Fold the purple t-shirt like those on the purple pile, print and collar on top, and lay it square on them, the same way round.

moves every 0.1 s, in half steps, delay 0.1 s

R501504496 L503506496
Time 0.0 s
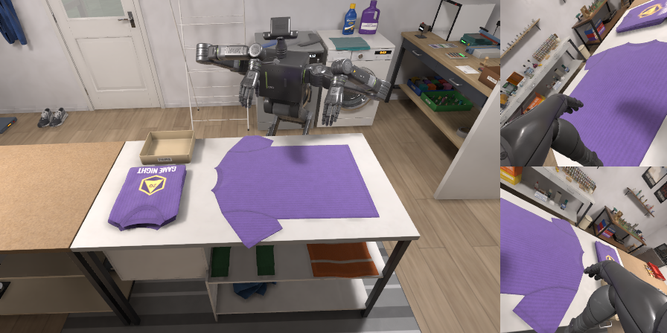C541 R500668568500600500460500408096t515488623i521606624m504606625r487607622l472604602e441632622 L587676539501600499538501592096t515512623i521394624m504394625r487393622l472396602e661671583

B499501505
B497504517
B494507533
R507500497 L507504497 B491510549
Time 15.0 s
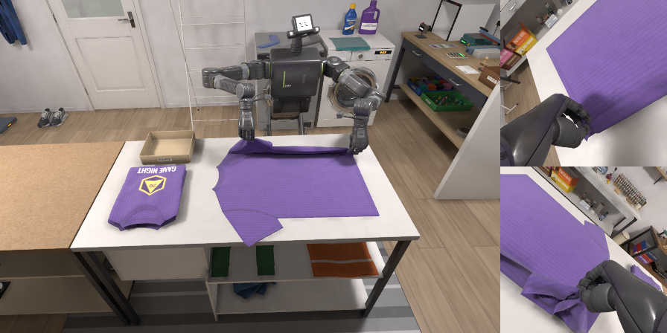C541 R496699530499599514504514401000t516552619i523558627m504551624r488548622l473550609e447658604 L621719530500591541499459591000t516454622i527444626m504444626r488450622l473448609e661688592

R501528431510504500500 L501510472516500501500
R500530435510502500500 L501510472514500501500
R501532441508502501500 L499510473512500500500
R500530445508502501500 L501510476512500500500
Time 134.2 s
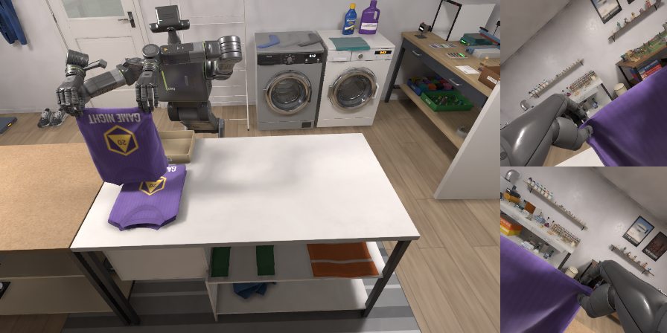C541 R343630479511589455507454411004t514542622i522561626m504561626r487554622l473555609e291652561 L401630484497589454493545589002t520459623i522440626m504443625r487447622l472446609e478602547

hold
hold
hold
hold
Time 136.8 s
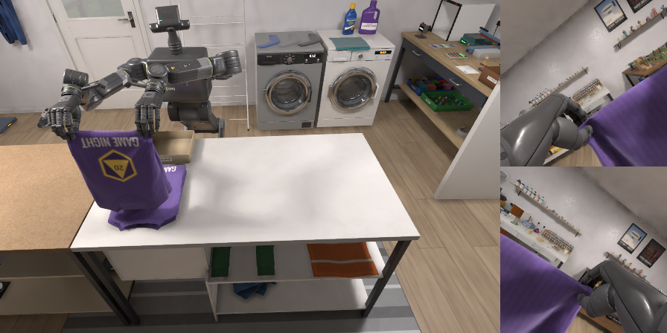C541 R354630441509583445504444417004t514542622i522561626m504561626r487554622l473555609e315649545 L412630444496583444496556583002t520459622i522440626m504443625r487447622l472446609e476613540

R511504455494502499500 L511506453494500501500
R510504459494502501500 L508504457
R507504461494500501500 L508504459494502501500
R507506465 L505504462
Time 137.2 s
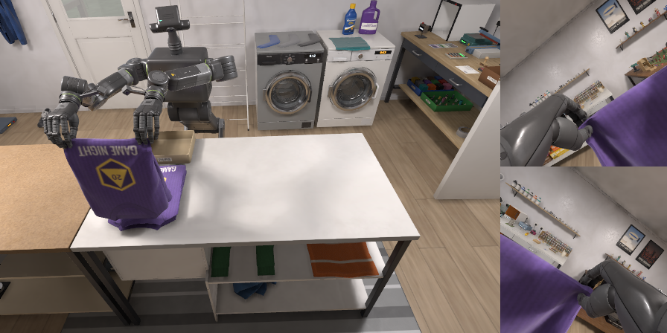C541 R355631431509581442503442419004t514542622i522561626m504561626r487554622l473555609e322646542 L413631433496581442497558581002t520459622i522440626m504443625r487447622l472446609e472617537

R506506467496500499500 L507506465496500499500
R506504471496502499500 L506504469496500499500e465508493
R505504472496502499500 L505504472496500499500
R504504476496500499500 L504504478496500501500
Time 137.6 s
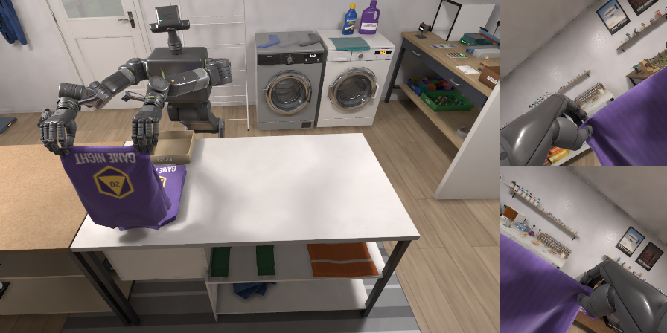C541 R356632423509580440503440420004t514542622i522561626m504561626r487554622l473555609e330643540 L414632425495580440497560580002t520459622i522440626m504443625r487447622l472446609e466620536

R503502482496500499500 L503506482496500501500
R501502492 L502502490
hold
hold
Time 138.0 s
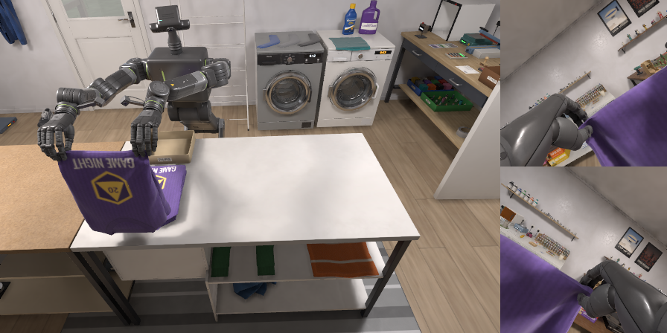C541 R357633418509579439503439421004t514542622i522561626m504561626r487554622l473555609e336639539 L415633420495579438497562579002t520459622i522440626m504443625r487447622l472446609e462622535

R499500506
hold
hold
hold
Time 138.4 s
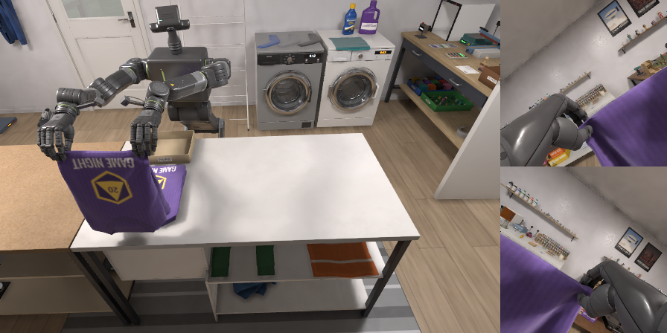C541 R357632418509579439503438421004t514542622i522561626m504561626r487554622l473555609e336639539 L415632421495578438497562579002t520459622i522440626m504443625r487447622l472446609e462622535

hold
R500500508 L499500506
R498500510
R499502508
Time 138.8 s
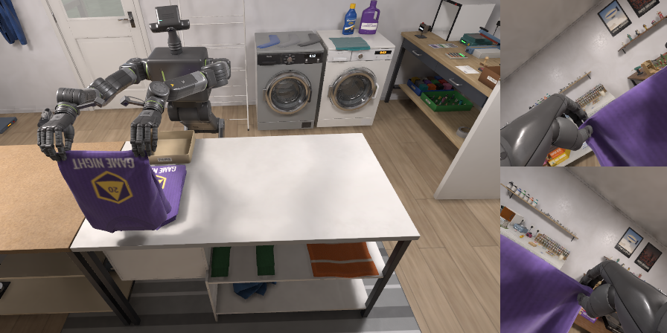C541 R357632418509579439503438421004t514542622i522561626m504561626r487554622l473555609e336639539 L415632420495578438497562579002t520459622i522440626m504443625r487447622l472446609e462622535

hold
hold
L501502504
hold
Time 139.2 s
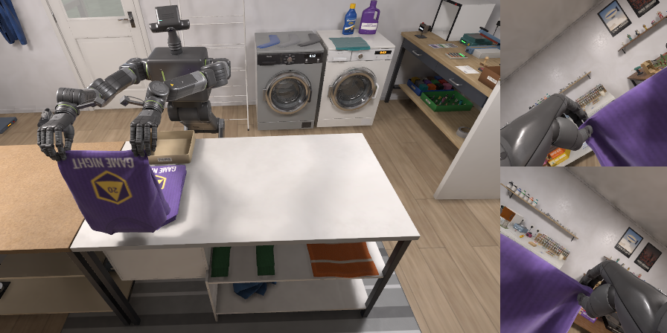C541 R357633419509579439503438421004t514542622i522561626m504561626r487554622l473555609e335640539 L414632421495578438497562579002t520459622i522440626m504443625r487447622l472446609e462622535

hold
hold
hold
hold
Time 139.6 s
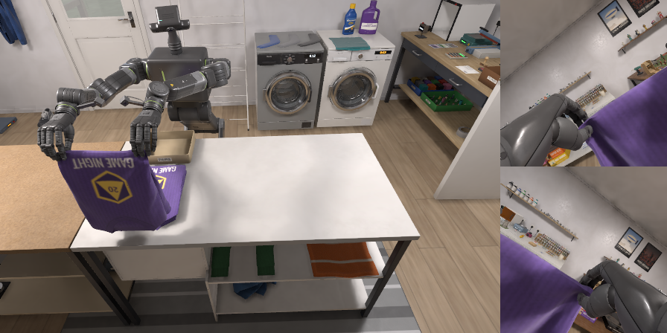C541 R357633419509579439503438421004t514542622i522561626m504561626r487554622l473555609e335640539 L414632421495578438497562579002t520459622i522440626m504443625r487447622l472446609e462622535

hold
hold
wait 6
R501506506 L501506504
R501512506 L501512504
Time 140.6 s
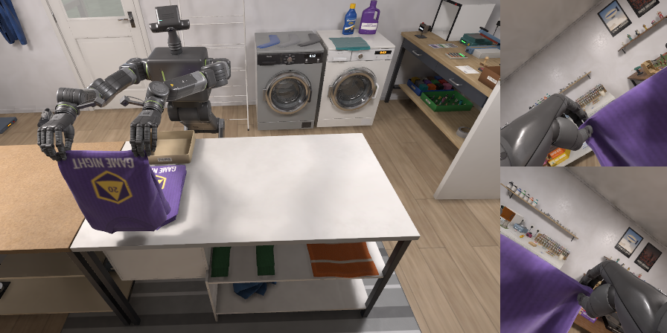C541 R357633419509579439503438421004t514542622i522561626m504561626r487554622l473555609e335640539 L414632421495578438497562579002t520459622i522440626m504443625r487447622l472446609e462622535

R499518506 L501518506
R501518506 L501518506
R500520508 L502520509502500500500
R500520510502500500500 L502520509
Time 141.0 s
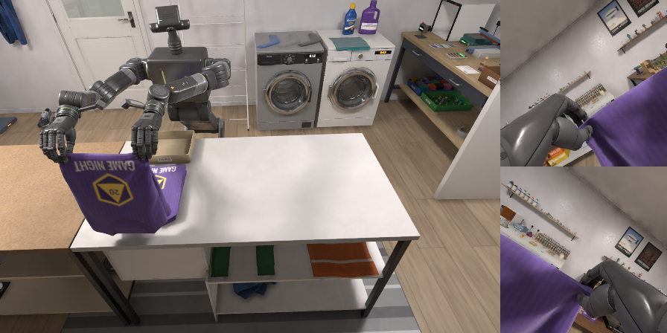C541 R357636419509579439503438421004t514542622i522561626m504561626r487554622l473555609e333643539 L414636421495579439497561579002t520459622i522440626m504443625r487447622l472446609e463624534

R500522510 L500522510
R500522510 L500524510
R500526512 L502526511502500498500
R501528514502500500500 L502526513
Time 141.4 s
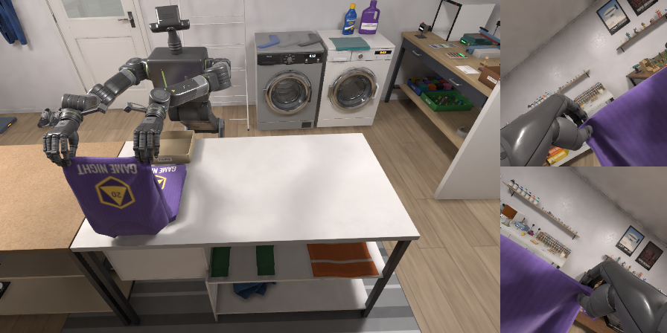C541 R357640420509579440503439421004t514542622i522561626m504561626r487554622l473555609e332646539 L414640422495579439497561579002t520459622i522440626m504443625r487447622l472446609e465625534

R501526516e483512503 L499528516502500500500e508500501
R500528520502500500500 L500528520
R499528526 L501526527502500500500
R500528533502500498500 L502528533
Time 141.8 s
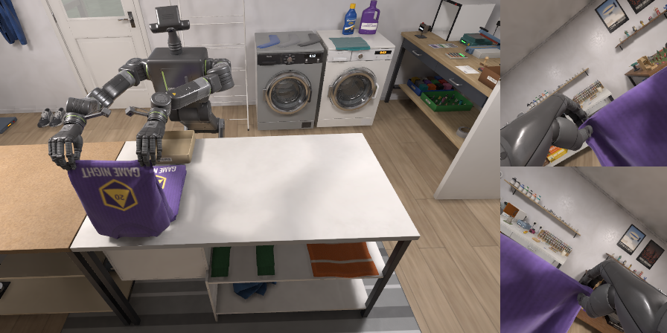C541 R357646423509580441503440420004t514542622i522561626m504561626r487554622l473555609e327651540 L414646425495580440497560580002t520459622i522440626m504443625r487447622l472446609e468625534

R498528540 L499530538502500500500
R498530544504500501500 L500532545504500501500
R499532549 L499532549
R499532551504500501500 L498532553504500499500e525494507
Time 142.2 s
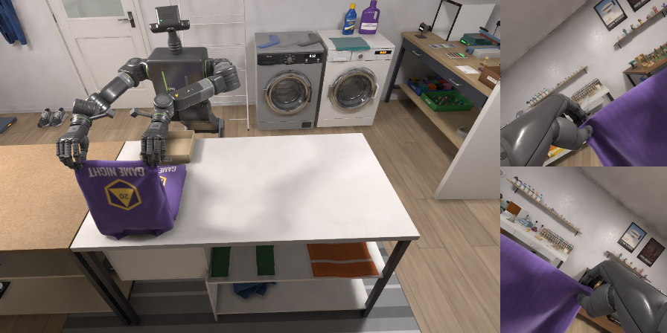C541 R356652431509581442503442419004t514542622i522561626m504561626r487553622l473555609e320659543 L414652433495581442497558581002t520459622i522440626m504443625r487447622l472446609e474626535

R498534553 L498534553e525492509
R498534553504500499500 L498534553504500501500
R498538553 L501538551
R499540549504500501500 L501540549504500501500
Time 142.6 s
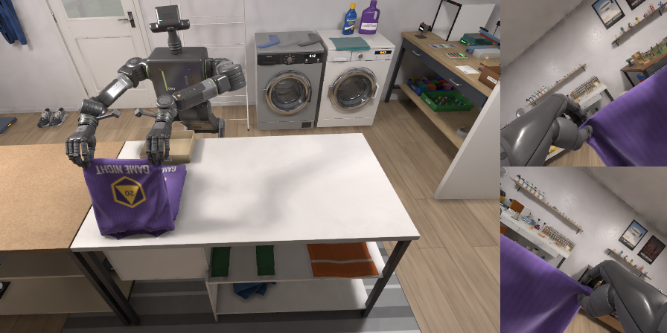C541 R356659441509582444502444417004t514542622i522561626m504561626r487553622l473555609e312666548 L414658443495582443497556582002t520459622i522440626m504443625r487447622l472446609e480626536

R499542549 L499542549
R499542549 L499542549502500498500
R499542551504498501500e469520527 L499544551502500498500e514504503
R498544553e469518527 L498546553504500501500
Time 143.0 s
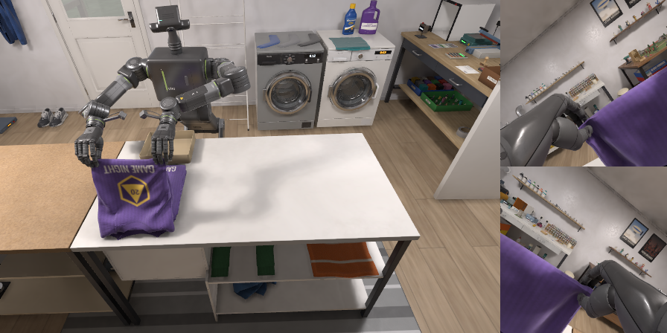C541 R356667451508583445503445417004t514542622i522561626m504561626r487553622l473555609e307673554 L414667453495583445497555583002t520459622i522440626m504443625r487447622l472446609e485629537

R499544551504500499500e472520527 L498544553
R501548551 L499546551504500501500
R499544551502500500500 L499544551
R499544551502500500500 L501544551502500498500
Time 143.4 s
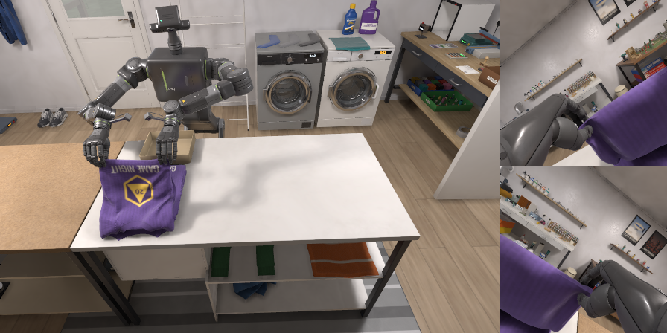C541 R356677463509584447503447415004t514542622i522561626m504561626r487553622l473555609e299680562 L413677464495584447497553585002t520459622i522440626m504443625r487447622l472446609e488632537

R499544551502500500500 L499546551502500498500
R499544551504500501500 L499544549502500500500e506508501
R499544549 L499544549504500501500
R499542547 L499540549
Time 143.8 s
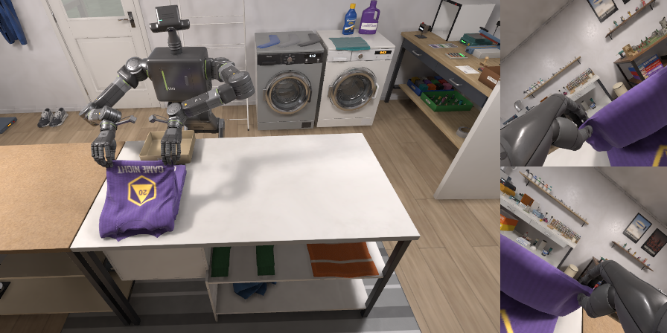C541 R355685471508585449503448414004t514542622i522561626m504561626r487553622l473555609e296683568 L413685473495585448497552585002t520459622i522440626m504443625r487447622l472446609e489636537

R499546549502500500500 L499546549
R499540547502500500500 L499542547502500500500
R499540547504500501500 L499542547e496512497
R499540547 L500540545502500500500
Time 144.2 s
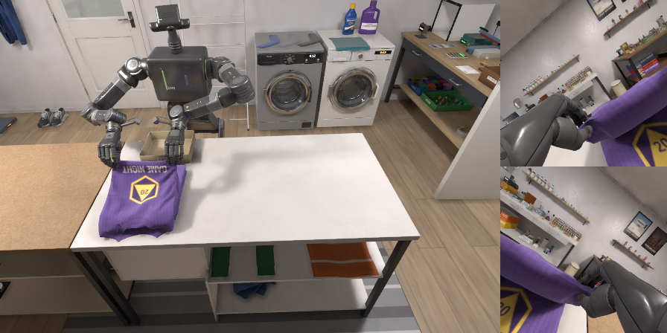C541 R355693481508586450503449414004t514542622i522561626m504561626r487553622l473555609e293687576 L413693483495586449497551586002t520459622i522440626m504443625r487447622l472446609e489640537

R498538544 L498538542502502498500
R498536542502500498500 L498538542
R499534538e483502523 L499532538502500500500
R500532535502500500500 L499532536
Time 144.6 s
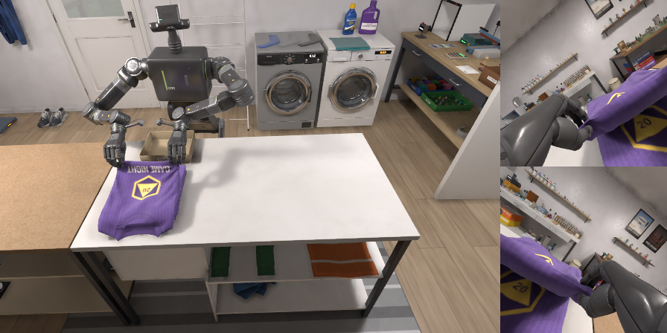C541 R355701490509587451503451413004t514542622i522561626m504561626r487553622l473555609e290690583 L412701491495587450498550587002t520459623i522440626m504443625r487447622l472446609e488644536

R500528533 L500528533502500500500e493510497
R500524531502500500500 L500526531e494504497
R501522529 L501524527502500500500
R499522524502500500500 L499522524
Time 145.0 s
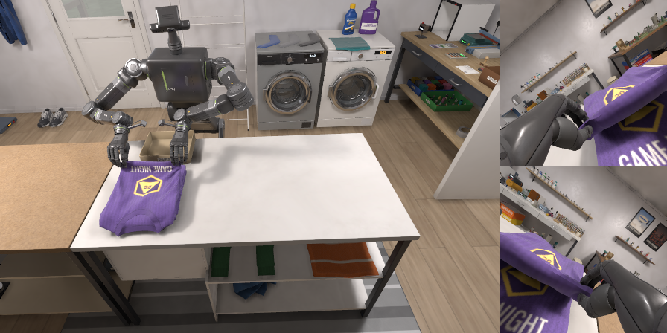C541 R354706496509587452503452413004t514542622i522560626m504561626r487553622l473555609e287692587 L412706497495587451497549587002t520459623i522441626m504443625r487447622l472446609e487647535

R500520520 L500518522502500500500
R501516518502500500500 L500516520
R501514518 L501516518
R501514516 L501514516
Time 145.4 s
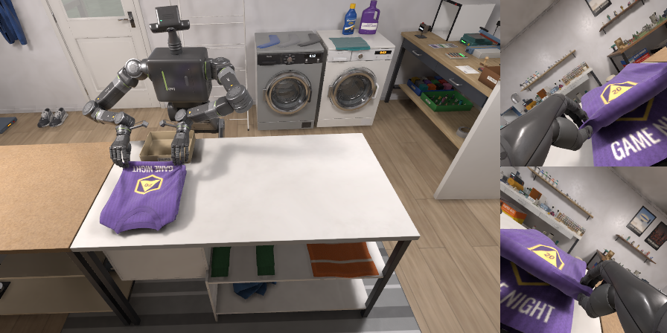C541 R354710500508588453503453412004t514542622i522560626m504561626r487553622l473555609e286693591 L412710501494588452497548588002t520459623i522441626m504443625r487447622l472446609e486650535

R501512514 L501512514502500500500
R502510513 L502510513
hold
L501504504
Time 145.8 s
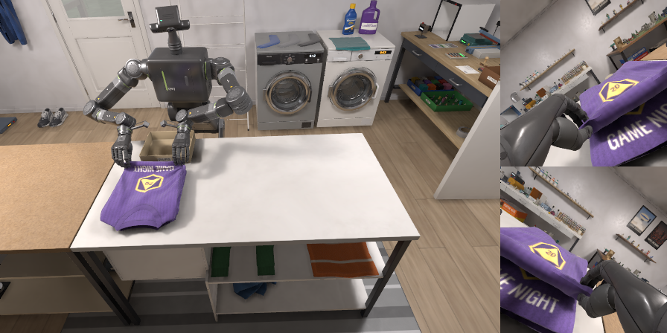C541 R354712502509588453503453412004t514542622i522560626m504561626r487553622l473555609e286693593 L412712504494588453497547588002t520459623i522441626m504443625r487447622l472446609e486652535

hold
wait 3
R500502500 L502500498
R500502498
hold
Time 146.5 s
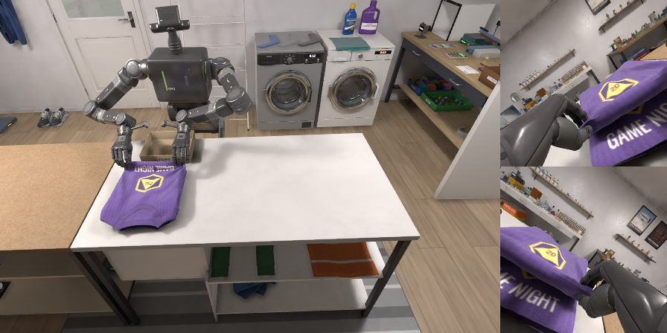C541 R354712502508588453503453412004t514542622i522560626m504561626r487553622l473555609e286693593 L412712504494588453497547588002t520459623i522441626m504443625r487447622l472446609e486653535

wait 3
R502500502
L502502502
R501502506 L501504506498500500500
R502506509 L500506510
R502510513498500500500 L500508512498500500500
